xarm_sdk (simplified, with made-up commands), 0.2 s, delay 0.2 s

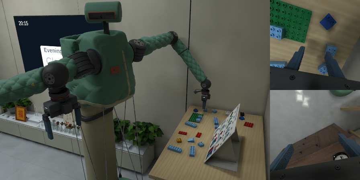R 439 -594 537, 0 0 -100, 0 100 0, 110. L 347 829 73, 0 -1 -100, -29 96 -1, 50. Base. Camera 1146 -989 970, -62 70 -35, 76 65 -4
right.set_servo_cartesian([439.3, -593.8, 537.3, 180.0, -0.1, 180.0])
right.set_gripper_position(850)
left.set_servo_cartesian([347.1, 828.8, 72.8, -179.7, -0.1, -163.1])
left.set_gripper_position(389)
base.move(0.0, 0.0, 0.0)

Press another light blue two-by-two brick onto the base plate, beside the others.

right.set_servo_cartesian([440.9, -592.6, 538.3, 180.0, -0.1, 179.9])
left.set_servo_cartesian([339.8, 881.0, 51.8, -179.7, 0.0, -162.3])
base.move(0.0, 0.1, 0.0)
